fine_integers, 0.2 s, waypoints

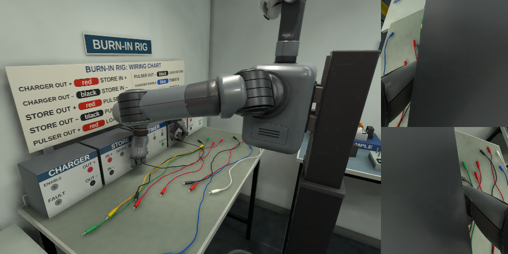R 583 -152 36, 31 32 -90, -51 -74 -44, 0, tips 12 39 106, 25 56 110, 6 45 63, -14 43 56. L 583 136 35, 26 -33 -91, 50 -75 42, 0, tips 12 -40 105, 25 -58 108, 6 -45 64, -14 -42 57. Base. Camera -52 717 495, 49 -80 -33, -85 -52 0
58317,-15154,3626,-25841,8301,-2820,0,1198,3856,10608,2472,5584,10953,560,4499,6341,-1354,4258,5627,58300,13592,3512,26066,8035,2211,0,1175,-4009,10480,2493,-5754,10785,560,-4533,6366,-1350,-4229,5680,0,0,0

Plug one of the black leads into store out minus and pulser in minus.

59441,-15143,3689,-26118,8258,-3104,13,2129,5812,9365,2270,3262,9145,560,4501,6333,-1343,4262,5619,59408,13469,3373,26303,8000,2311,0,2042,-5762,9412,2290,-3723,9380,560,-4542,6368,-1334,-4193,5708,-10,0,1
